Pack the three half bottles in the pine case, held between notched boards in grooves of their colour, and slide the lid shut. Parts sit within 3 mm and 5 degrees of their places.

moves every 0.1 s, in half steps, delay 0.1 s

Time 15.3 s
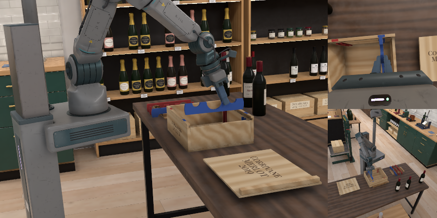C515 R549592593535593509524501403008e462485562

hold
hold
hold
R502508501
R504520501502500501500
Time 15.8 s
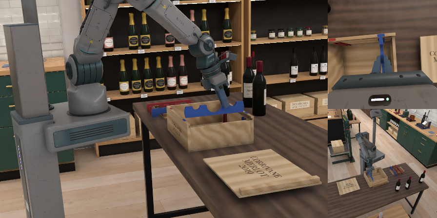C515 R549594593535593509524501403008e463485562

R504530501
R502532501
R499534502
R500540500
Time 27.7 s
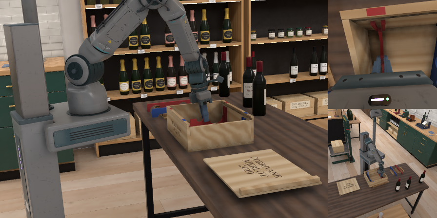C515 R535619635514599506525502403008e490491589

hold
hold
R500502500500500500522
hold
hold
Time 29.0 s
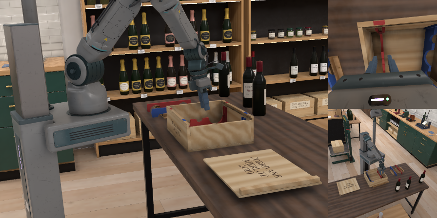C515 R535603635515599506525502403030e482485586

R503408519499500496540e452466502
R504428542500496494540e468472519
R505460567501494490540e490482539
R509486593502492484500e508490558
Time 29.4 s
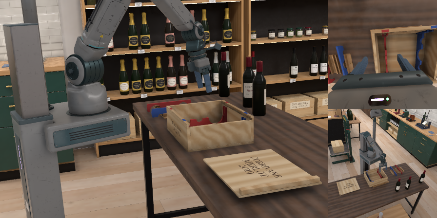C515 R535586641518598506526501404101e472478586

R512496615502492478500e516492574
R513496627502492476500
R513496634505490474500
R514496636505490472500
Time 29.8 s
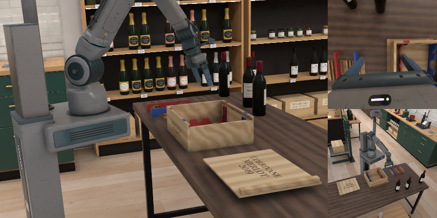C515 R538585665532594508532498405110e475477601

R512496635508490471500
R514498636508492471500
R514498636509492471500e523524587
R516498636509492471500e527532581
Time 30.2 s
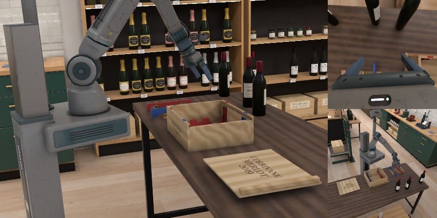C515 R540585692549586515537495407110e478478620

R519498635512492470500e527540581
R519500635514492469500e526546583
R519500635515492467500e526554583
R521500636517492467500e526562583
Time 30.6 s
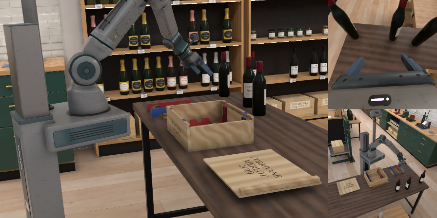C515 R543585720565572525541495409110e484486637

R521502636519494468500e524570585
R522502632521494468500e520576584
R520502629521494466500e516582583
R522504615521494468500e512584575
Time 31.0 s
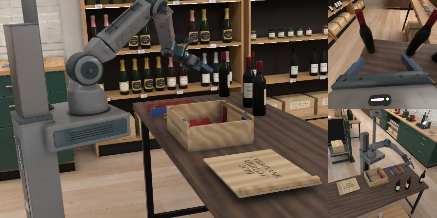C515 R547586748577552536544497410110e488500655

R523510597517496473500e508580566
R531526572513498481500
R540546552509498488500
R543556534
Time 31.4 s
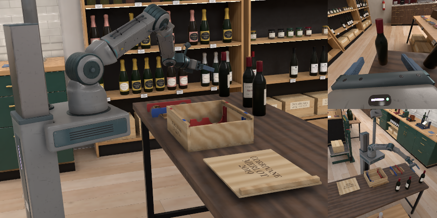C515 R552589767583534543546500411110e490516669

R535544517501500496500
R521526506
hold
hold
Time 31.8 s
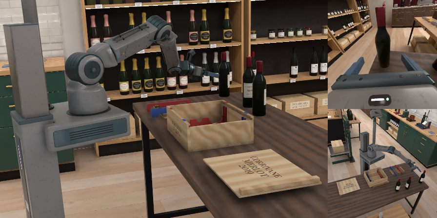C515 R557597771584532544546499411110e491528674

hold
hold
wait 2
R502500499
hold
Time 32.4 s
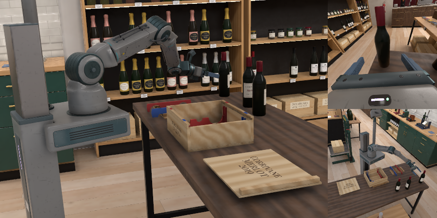C515 R557597771584532543546499411110e491528674

hold
hold
R510504503
R522510510
R541520519
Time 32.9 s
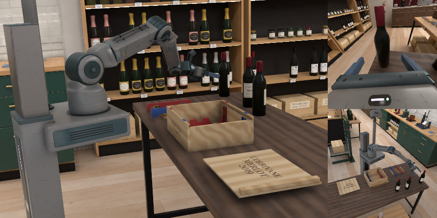C515 R558597771584532543546500411110e491529674

R553526526500500500474e504564517
R561528528e501576519
R557528527e494578521
R543522524e491570520
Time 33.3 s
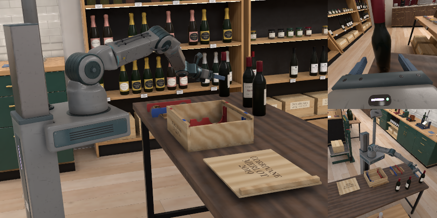C515 R568602776584532543546499411084e492540678

R530516518
R516506508
R505500503
hold
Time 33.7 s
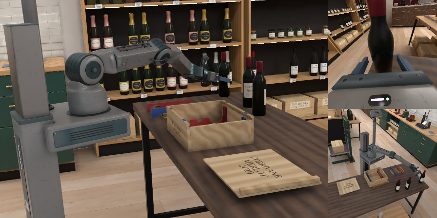C515 R575606780584532543546499411084e490552681

R501500498500500500460
R500500500500500500460
R500500500502500501460
R500500500502500501460
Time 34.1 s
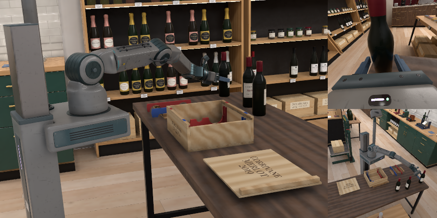C515 R576606779584532543546499411058e490552681

R500498500500500500490
R500490500500500500490
R500478500500500500490
R500456500
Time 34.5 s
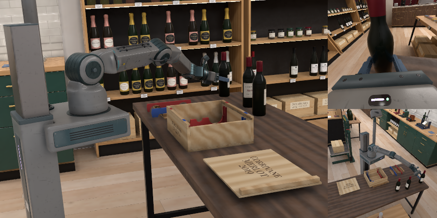C515 R575606779584532543546499411059e490552681

R501438498
R501444498502500499500
R500462500
R500480500
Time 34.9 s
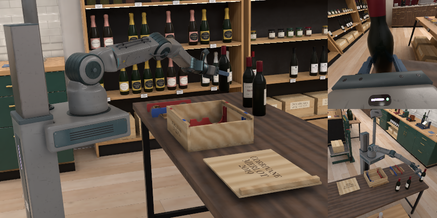C515 R575597780584533543546500411059e490545680

hold
hold
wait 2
R498494499
R498492499
